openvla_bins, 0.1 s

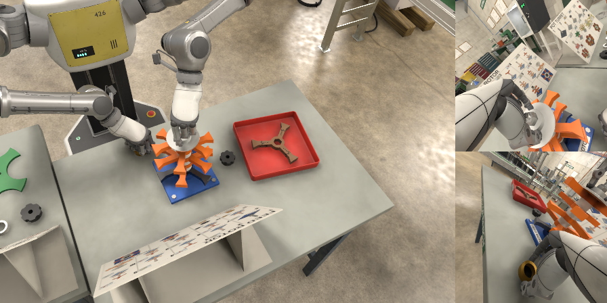R -279 -11 1169, -6 56 83, 95 28 -12, 26, tips 14 20 134, 16 78 136, 7 47 80, -11 44 71. L -121 -47 964, -7 55 83, 6 -83 56, 28, tips 13 -19 134, 17 -78 135, 7 -49 68, -11 -46 60. Base. Camera 997, 6 -56 -83

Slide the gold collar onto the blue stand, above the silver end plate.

128 128 128 128 128 128 24 128 130 128 128 126 128 128 128 128 128 128 128 128 128 128 128 128 128 80 128 130 128 128 125 128 128 128 129 128 128 129 128 128 128
